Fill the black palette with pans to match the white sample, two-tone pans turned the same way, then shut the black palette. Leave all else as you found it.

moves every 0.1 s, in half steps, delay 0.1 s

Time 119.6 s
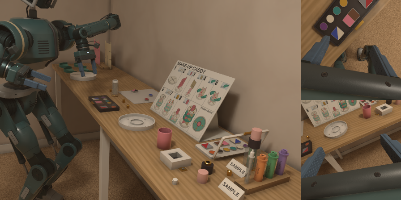C517 R412566503592534520521500402110e320602525 L424583617526595484446500416080e444516692

L498498501
hold
hold
hold
hold
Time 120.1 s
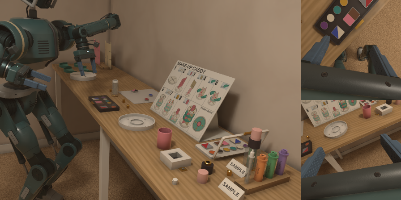C517 R412566503592534520521500402110e320602525 L424583617526595484446500416080e444516692

hold
hold
hold
hold
hold
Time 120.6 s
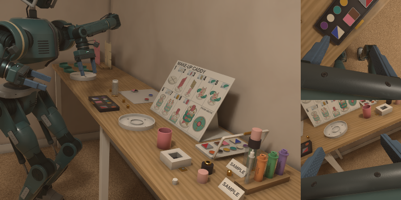C517 R412566503592534520521500402110e320602525 L424583617526595484446500416080e444516692

done
